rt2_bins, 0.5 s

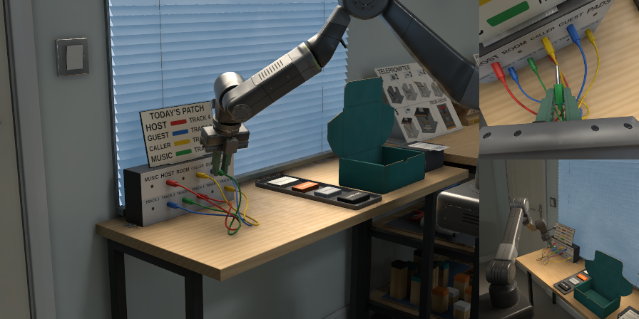R 621 396 135, 36 -12 -93, -30 -95 1, 14. Base. Camera -650 1479 552, 72 -65 -23, -67 -74 -1

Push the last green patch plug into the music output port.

0 138 223 116 128 129 191 255 128 128 128
